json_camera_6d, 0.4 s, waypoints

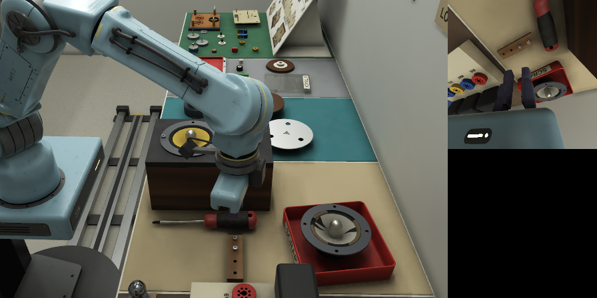R 22 93 750, 1 80 59, 28 -57 77, 15. Base. Camera 641, -1 -80 -60
{"arm": {"position": [0.022, 0.093, 0.750], "rotation": [-0.961, -0.155, 0.231, 0.278, -0.573, 0.771], "gripper": 0.015}, "base": [0.000, 0.000, 0.000]}

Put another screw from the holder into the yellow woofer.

{"arm": {"position": [0.022, 0.169, 0.803], "rotation": [-0.964, -0.147, 0.220, 0.264, -0.578, 0.772], "gripper": 0.015}, "base": [0.000, 0.000, 0.000]}
